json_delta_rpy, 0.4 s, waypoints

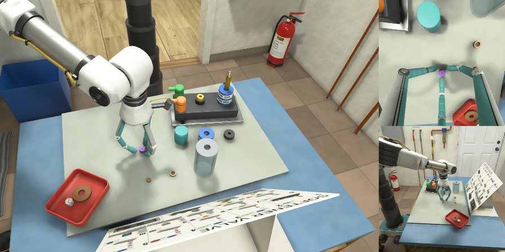R 575 -113 829, 0 0 -100, 83 -56 0, 31, tips 0 -22 199, 19 11 200, -19 11 200. Base. Camera 1054 -147 1484, -61 23 -76, 30 95 5

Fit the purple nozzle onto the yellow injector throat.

{"arm": {"position": {"x": 0.0, "y": -0.2, "z": -0.4}, "rotation": {"roll": 0.0, "pitch": -0.1, "yaw": 0.0}, "grip": 0.08, "thumb": {"thumb_x": 0.0, "thumb_y": 7.5, "thumb_z": 0.0}, "index": {"index_x": -7.0, "index_y": -4.0, "index_z": 0.0}, "middle": {"middle_x": 5.0, "middle_y": -3.0, "middle_z": 0.0}}}
